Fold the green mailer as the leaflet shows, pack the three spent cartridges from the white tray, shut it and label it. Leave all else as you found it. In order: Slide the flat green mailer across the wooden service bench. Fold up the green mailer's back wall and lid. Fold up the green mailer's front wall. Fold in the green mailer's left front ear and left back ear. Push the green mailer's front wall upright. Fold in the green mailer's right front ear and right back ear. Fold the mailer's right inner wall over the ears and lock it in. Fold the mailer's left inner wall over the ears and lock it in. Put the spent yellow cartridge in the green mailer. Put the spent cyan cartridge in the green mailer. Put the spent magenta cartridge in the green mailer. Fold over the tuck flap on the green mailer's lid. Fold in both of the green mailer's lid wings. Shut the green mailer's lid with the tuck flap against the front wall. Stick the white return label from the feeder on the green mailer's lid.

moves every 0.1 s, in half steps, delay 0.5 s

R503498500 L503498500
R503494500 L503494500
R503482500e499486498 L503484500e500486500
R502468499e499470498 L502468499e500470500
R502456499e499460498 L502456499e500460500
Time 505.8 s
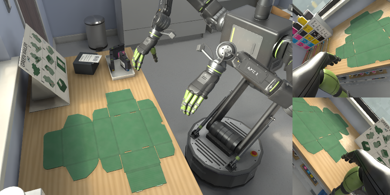C542 R496679516500600501419501441096t515488623i521606624m504606625r487607622l472604602e532597597 L541662425500600500581500558096t515512623i521394624m504394625r487393622l472396602e622641401

R503448500e503454500 L503448500e498456501
R503448500e503454500 L503448500e498454501
R501452502e502456499 L503452500e500456500
R503456500e499458498 L503456500e500458500
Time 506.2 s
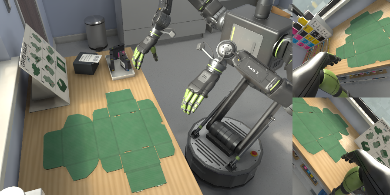C542 R496676516500600501419501441096t515488623i521606624m504606625r487607622l472604602e533596597 L541659425500600500581500558096t515512623i521394624m504394625r487393622l472396602e622640401

R503456500e499458498 L503458500e500460500
R503456500e499458498 L503458500e500460500
R503458500e499458498 L503458500e500460500
R503456500e499458498 L503456500e500458500
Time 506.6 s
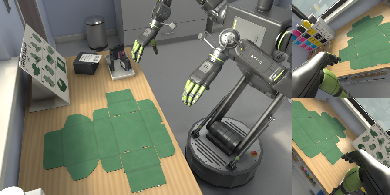C542 R496666516500600501419501441096t515488623i521606624m504606625r487607622l472604602e533586597 L541649425500600500581500558096t515512623i521394624m504394625r487393622l472396602e622630401

R503458500e499458498 L503456500e500458500
R503458500e498460497 L503458500e500460500
R503464500e495462496 L504466499e502464499
R503476500e494470495 L504478499e502474499
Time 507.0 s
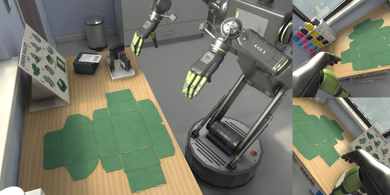C542 R495657516500600501419501441096t515488623i521606624m504606625r487607622l472604602e533577597 L541640425500600500581500558096t515512623i521394624m504394625r487393622l472396602e622621401

L502490499
hold
hold
hold
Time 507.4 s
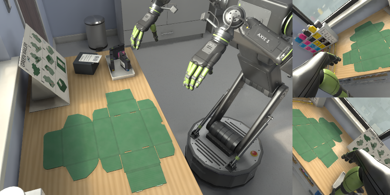C542 R495648516500600501419501441096t515488623i521606624m504606625r487607622l472604602e533568597 L541631425500600500581500558096t515512623i521394624m504394625r487393622l472396602e622611401

hold
B501501499
R502496499 B505507493
B512517484
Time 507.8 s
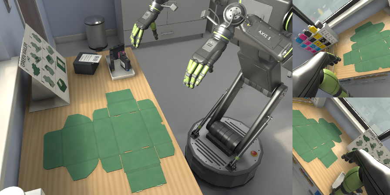C542 R495646516501600501419501441096t515488623i521606624m504606625r487607622l472604602e532564597 L540629425500600500581500559096t515512623i521394624m504394625r487393622l472396602e622608401

B521527473
B528536465
L502502489 B533543459
B537547454
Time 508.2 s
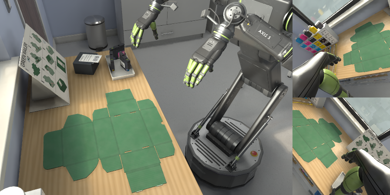C542 R495646516500600501419501441096t515488623i521606624m504606625r487607622l472604602e533564597 L540629425500600500581500558096t515512623i521394624m504394625r487393622l472396602e622608401

B539549451
B538549452
B536546455
B532540460
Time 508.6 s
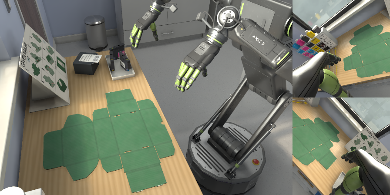C542 R495646511500600500414501449096t515488623i521606624m504606625r487607622l472604602e537563590 L531629417500600500586501551096t515512623i521394624m504394625r487393622l472396602e613608388

B526533467
B519525475
B511516485
hold
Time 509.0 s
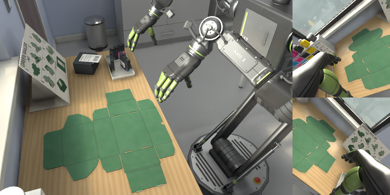C542 R492646503501600501407501463096t515488623i521606624m504606625r487607622l472604602e548564573 L513629404500600500593500536096t515512623i521394624m504394625r487393622l472396602e586608361

hold
hold
hold
hold
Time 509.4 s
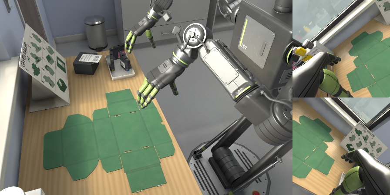C542 R490646499501600501404501470096t515488623i521606624m504606625r487607622l472604602e552564565 L503629398500600500596500529096t515512623i521394624m504394625r487393622l472396602e572608350

hold
hold
hold
hold
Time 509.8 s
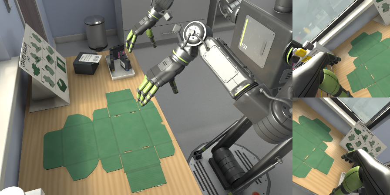C542 R491646500500600500404500470096t515488623i521606624m504606625r487607622l472604602e552564565 L504628400499600500596501529096t515512623i521394624m504394625r487393622l472396602e572608350

hold
hold
R499496506501502502500
R494494519501504504500
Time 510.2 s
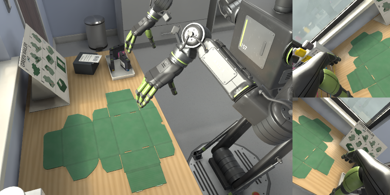C542 R490646499501600501404501470096t515488623i521606624m504606625r487607622l472604602e552564565 L503629399500600500596500529096t515512623i521394624m504394625r487393622l472396602e572608350

R488492538500508507500
R484492556500510510500
R481492570499514513500
R483498579499516513500
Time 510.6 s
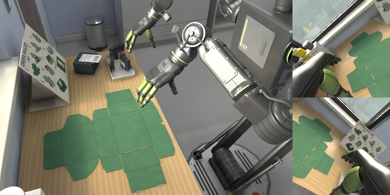C542 R490646500501600501404501471096t515488623i521606624m504606625r487607622l472604602e552564565 L503629399500600500596500529096t515512623i521394624m504394625r487393622l472396602e572608350

R485504582499518513500
R487512578499516513500
R489524570498516514500
R491534553498514514500e528590542
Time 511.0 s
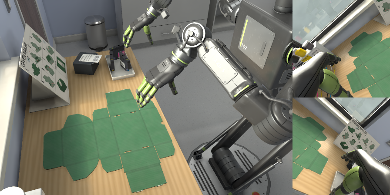C542 R486645509494600501403495477096t515488623i521606624m504606625r487607622l472604602e555567570 L503629399500600500596500529096t515512623i521394624m504394625r487393622l472396602e572608350

R493544532497510512500e514608529
R492548506495506511500e504612519
R491548477495500511500e491614504
R488544449497496512500e476612490
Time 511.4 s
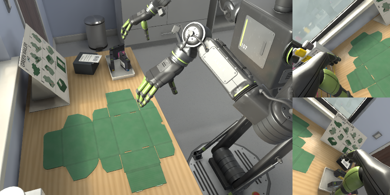C542 R482647527485599500402485489096t515488623i521606624m504606625r487607622l472604602e564579581 L503629400500600500596500529096t515512623i521394624m504394625r487393622l472396602e572608350

R486536429495492514500e465604476
R483520404496488518500e454598464
R485512397499486516500e448582456
R488500395499486516500e449566453
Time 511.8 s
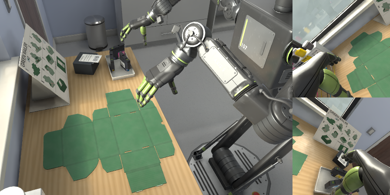C542 R479657531476597498403476496096t515488623i521606624m504606625r487607622l472604602e568600588 L503629400500600500596500529096t515512623i521394624m504394625r487393622l472396602e572608350

R491490398500484517500e451550452
R497484406500486517500e454536454
R502480420499488516500e461526459
R503482436499490513500e469518468
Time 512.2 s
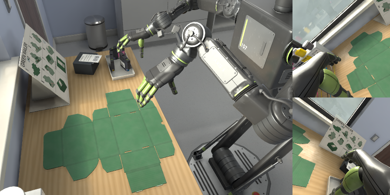C542 R475664514466594493407466490096t515488623i521606624m504606625r487607622l472604602e561623584 L503629399500600500596500529096t515512623i521394624m504394625r487393622l472396602e573608350

R503486456500492507500e478512476
R502490476501496504500e488506487
hold
R502496499
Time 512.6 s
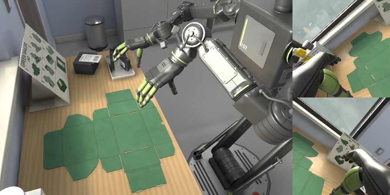C542 R473662492456589488413455480096t515488623i521606624m504606625r487607622l472604602e550634574 L503629399500600500596500529096t515512623i521394624m504394625r487393622l472396602e572608350

hold
hold
hold
hold
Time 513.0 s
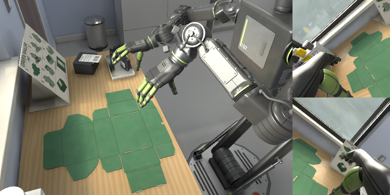C542 R473660484452587487417450476096t515488623i521606624m504606625r487607622l472604602e545637568 L503629399500600500596500529096t515512623i521394624m504394625r487393622l472396602e572608350

R504496499
hold
R504496499
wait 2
R502498499 L500504493500500503500
R496506498498500504500 L487530465496500518500
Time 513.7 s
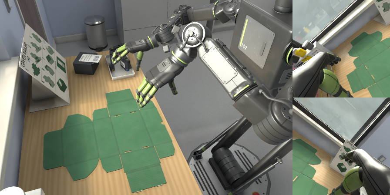C542 R473659484452587486417450476096t515488623i521606624m504606625r487607622l472604602e545637568 L503629399500600500596500529096t515512623i521394624m504394625r487393622l472396602e572608350

R491516494497498507500 L475560434490500534500
R484522492499498506500 L468574422488500541500
R476524490499500506500 L465578427487502544500
R467528489497500507500 L460580440487502544500
R462532488497500510500 L456582453487500544500
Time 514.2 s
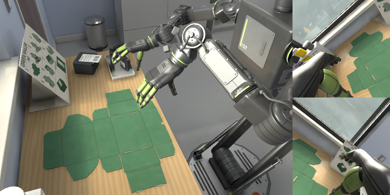C542 R473659484452586486417450476096t515488623i521606624m504606625r487607622l472604602e545637568 L502630398497600499596503529096t515512623i521394624m504394625r487393622l472396602e573608350

R456534487498504511500 L449584467488496538500e514564512
R449536485501508514500 L445586478488492531500e489564530
R437540481500512517500 L439586484487488527500e474568546
R425546478500516520500 L439590487486486525500e467570556
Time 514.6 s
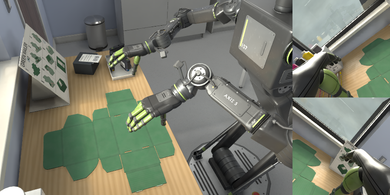C542 R468665482448584485419446476096t515488623i521606624m504606625r487607622l472604602e546640567 L493646382467594490590534527096t515512623i521394624m504394625r487393622l472396602e586620342

R414548473500516520500 L439592487486486522500e462568567
R413548472501514519500 L445588488488486521500e461562572
R444526481 L465552493492492513500
R485508493499504506500 L490516500
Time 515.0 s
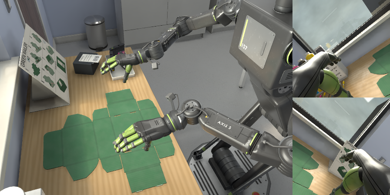C542 R457673479440579486424438480096t515488623i521606624m504606625r487607622l472604602e544648559 L481664375446581480577558525096t515512623i521394624m504394625r487393622l472396602e590634344

L503494500500498503500
hold
hold
hold
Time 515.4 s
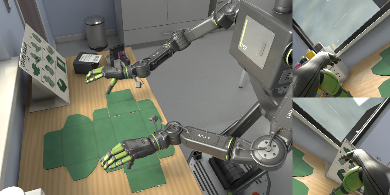C542 R438683473429571493431429487096t515488623i521606624m504606625r487607622l472604602e540659540 L468683371437570468566571526096t515512623i521394624m504394625r487393622l472396602e582648357

hold
R500498500
L502496499
hold
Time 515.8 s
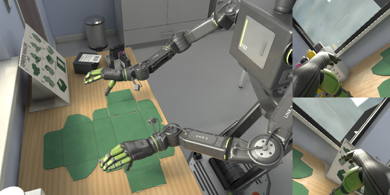C542 R438683473428569494432428488096t515488623i521606624m504606625r487607622l472604602e540660537 L467683371436569466564572526096t515512623i521394624m504394625r487393622l472396602e581650359

L502496499
hold
hold
R488524497 L489524498
R476548495 L476550495
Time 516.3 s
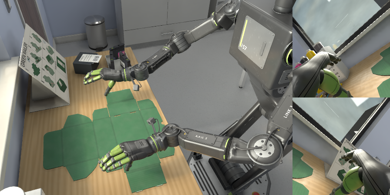C542 R437684473428569494432428488096t515488623i521606624m504606625r487607622l472604602e540660537 L467683371436569466564572526096t515512623i521394624m504394625r487393622l472396602e581650359

R481554494502500499500e495506462 L480556497
R490544497 L490544497
R499522498 L500524500
hold
R503496500
hold
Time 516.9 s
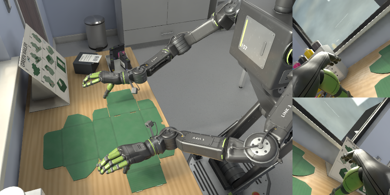C542 R434689473428569494432428488096t515488623i521606624m504606625r487607622l472604602e540661533 L464689370436569467565572526096t515512623i521394624m504394625r487393622l472396602e579652363

hold
hold
R503496500
R503494500 L503496500
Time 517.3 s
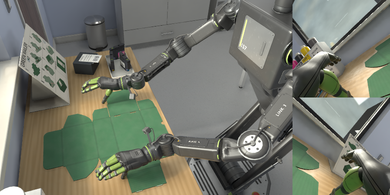C542 R433695472428570494431428487096t515488623i521606624m504606625r487607622l472604602e539662529 L462695370436569467564572526096t515512623i521394624m504394625r487393622l472396602e577654367

hold
hold
hold
R503500500 L503500500
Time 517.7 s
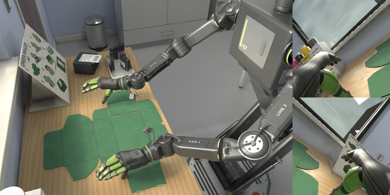C542 R433696472429570494431429487096t515488623i521606624m504606625r487607622l472604602e539662529 L463695370436569467564572526096t515512623i521394624m504394625r487393622l472396602e577654367

R503506500 L502504499
R503508500 L502506499
R502506499500500503500 L503506500
R503504498
L504504499500498500500
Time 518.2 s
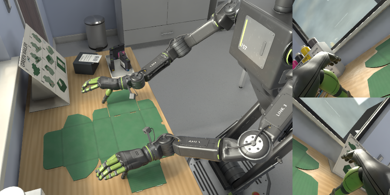C542 R433695472428570494431428487096t515488623i521606624m504606625r487607622l472604602e539662529 L463695370436569466564572526096t515512623i521394624m504394625r487393622l472396602e577654367

R504500502 L504502499
R507502503 L506500501t501503499
R512502503 L512500503
R522502506 L522500506t501504499
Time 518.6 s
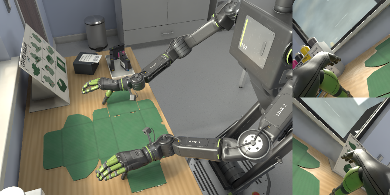C542 R433697472428569494432428487096t515488623i521606624m504606625r487607622l472604602e540663528 L463696370436569467564572526096t514511623i521394624m504394625r487393622l472396602e577654367

R535500507t500497499 L536500506t500505498
R546500506t500495499 L548500505t500505498
R561500503t500495498 L562500500
R575502495t500494498 L577502494t499505499
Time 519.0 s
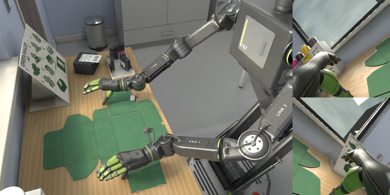C542 R434698472428569494432428487096t515490624i521606624m504606625r487607622l472604602e541663529 L464696370437570466564572527096t515510624i521394624m504394625r487393622l472396602e578655367

R587502491 L587502491
R592502488t500494498 L592502491
R586502492t501493498 L586502492
R575504495 L575502495t499505498
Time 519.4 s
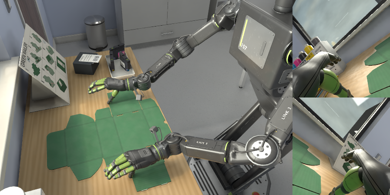C542 R441698473428569494432428488096t515490624i521606624m504606625r487607622l472604602e544665533 L471696371436569466564572527096t516512623i521394624m504394625r487393622l472396602e583656363

R560504501502498499500t501494498 L560502501t499505498
R543504506t501493498 L543502506
R527504507 L527502507t501505498
R515504504 L514502505
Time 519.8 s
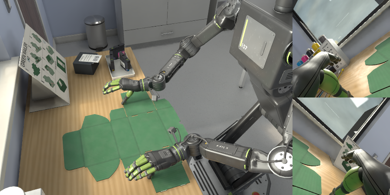C542 R459697472428569494432427488096t514489623i521606624m504606625r487607622l472604602e553669540 L489696370436569466564572527096t516511623i521394624m504394625r487393622l472396602e596657354

Rt501493497
Rt501492497 Lt500503499
hold
R500496500 L502494499
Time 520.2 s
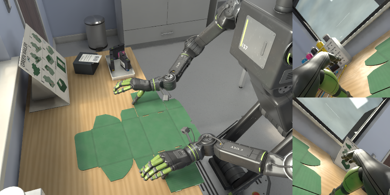C542 R470697472428569494432428487096t515489623i521606624m504606625r487607622l472604602e559671545 L500696370436569466564572527096t515512623i521394624m504394625r487393622l472396602e606656350

R496482498t501492497 L496482498
R494478499 L494478499t500501499
Rt500501500 L497486500t500498501
R501494502t499505502 L502494499t500497501
Rt499506502 L503496500t500497501
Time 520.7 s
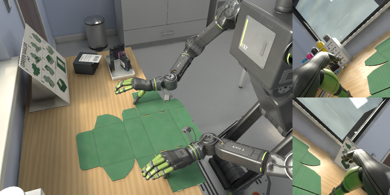C542 R471697472428569494432428487096t515489623i521606624m504606625r487607622l472604602e560671545 L501696370436569466564572527096t515513623i521394624m504394625r487393622l472396602e607656350

hold
R522482499500498490500t500513502i500489501m500488500r500488500l500491504 L489468505506502491500e485478489
R558452495502494472500t500517502e487474534 L466414515514506475500e462448475
R582440490504490460500t500516501i500487500m500488500r500489500l500493503e480466537 L452382522519510464500e442428475
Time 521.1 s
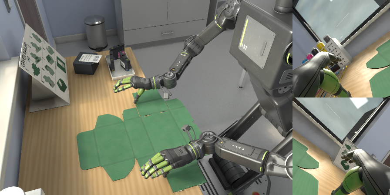C542 R470695472428569494432428487096t516482621i521606624m504606625r487607622l472604602e559671546 L500693370437569466564572527096t515515622i521394624m504394625r487393622l472396602e607656349

R587450484507486455500t500512500i500489500m500488500r500488500l501492503 L451386528518512460500e431424483
R582466478506486454500t500511500i500488500m500488500r500488500l501486503 L452406525520512459500
R577478469506488454500t500506500i500488500m500488500r500489500 L452432525521512458500
R571490461506490457500t500504500i500495500m500495500r500495500 L453456524521508460500
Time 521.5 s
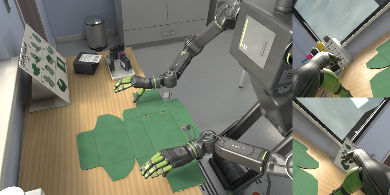C542 R474692472432573493428432486090t515494624i521598626m504600625r488600622l472599605e558668549 L498689370440574469568568528096t515512623i521394624m504394625r487393622l472396602e603650346

R564502456505492462500t500503500i500495500m500495500r500495500l500496500 L455478523518506463500
R561522451505496466500m500496500r500496500 L458496523513502463500
R558544444506498471500t500503500m500497500 L459502522511500465500
R555566436505500472500t500507499i500496499m500498499e503528432 L458508520511500465500
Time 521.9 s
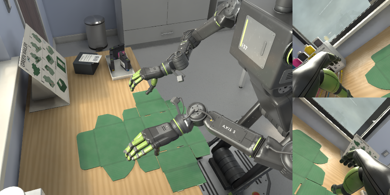C542 R490683469456589492413455478061t515509625i521585625m504586625r488586622l473589608e554664552 L489669375459590483585544530096t515512623i521394624m504394625r487393622l472396602e592638344

R552582428505500472500t500502500i500499500m500499500 L458516518510500466500
R537568442505500479500i500501500 L470516517509500474500
R519532472
R506504495499500498500m500501500 L500498500
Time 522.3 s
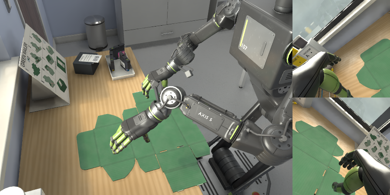C542 R505685460484599494406483472049t515514625i521578625m504578625r488579622l473580609e550667542 L480664381487599496595513530096t515512623i521394624m504394625r487393622l472396602e576630352

L504496499498500501500
hold
hold
hold
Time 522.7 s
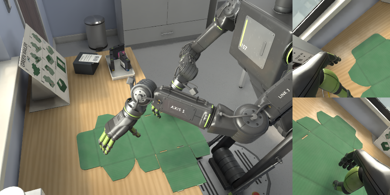C542 R516701446503600498404502471043t515517624i521576625m504576625r488578622l473580609e552673527 L472667385513599504595487529096t515512623i521394624m504394625r487393622l472396602e562625365

hold
R501500502
L503498500
hold
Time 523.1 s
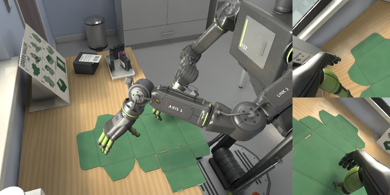C542 R517701445504600498404503471045t515517625i521577625m504577625r488578622l473580609e552673527 L472667385513599504595486529096t515512623i521394624m504394625r487393622l472396602e562625366

R501498502
hold
hold
Li499500500m500507500r500502500
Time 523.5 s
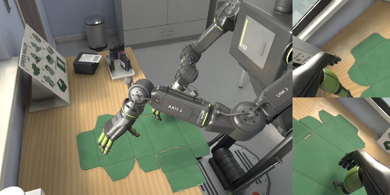C542 R517702445504600498404503471045t515517625i521577625m504577625r488578622l473580609e552673527 L472667385513599504595486529096t515512623i521394624m504394625r487393622l472396602e562625366

Li497500500m500533494r500520501l501508504
Li496500499m501555473r501552487l503537506
Li496500499m502550457r502562457l507561486
Lm502527461r502541447l506553460
Li498499500l505526456
Lm500503492r501501488l501503474
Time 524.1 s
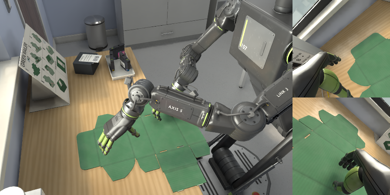C542 R517702445504600498404503471045t515517625i521577625m504577625r488578622l473580609e552673527 L472667385513599504595486529096t515512623i520394624m504399625r488395622l472396602e562625366

Lm500501495r500500498l500500492
Lm500500496r500500498l500500498
Lr500499497l500500498
R501500502 L501498502t500492502i500505502r500500497l500499496
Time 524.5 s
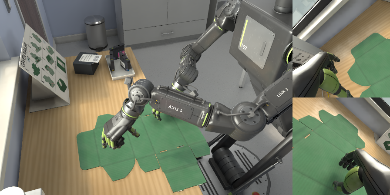C542 R517702445504600498404503471045t515517625i521577625m504577625r488578622l473580609e552673527 L472667385513599504595486529072t515512623i516394623m506456581r489460575l479461579e562625366

R503514500 L496500501t500484501i500512502
R503530500 L486504501t500484497
R503530500497500507500 L480506500t500488494i500512496
R504520502494500516500 L478508501t500490487i500510491
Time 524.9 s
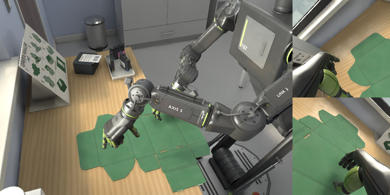C542 R517702445504600498404503471045t515517625i521577625m504577625r488578622l473580609e552673527 L472667385513599504595486529072t515512623i515394624m506457575r490460568l479462563e562625366

R510514503494500522500m500501501 L484508499t501490486i501514483
R511514505493500525500 L492508499t501489489i501511486
R508514504493500525500 L496506498t500495494i501508491
R508516504493500525500m500502501 L497506500t500498498i500503498
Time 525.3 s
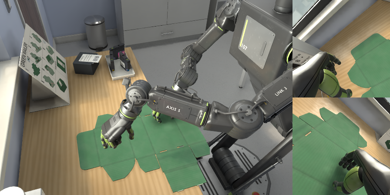C542 R517706445503600497404503471045t515517625i521577625m504577625r488578622l473580609e554674527 L469668385513599504595486529049t515495623i515406626m506457574r490460566l479461559e560624368

R508516504494500526500 L497506500t500499499
R506518505494500526500e522504521 L497504500t500496499i500503499m500500499r500499499l500500499
R504518505493500525500m500503502 Lt500499500i500502500m500500499r500499500l501500500
R502518503493500525500 L500502500t501496500i501505499m500500498r500500498l501500499
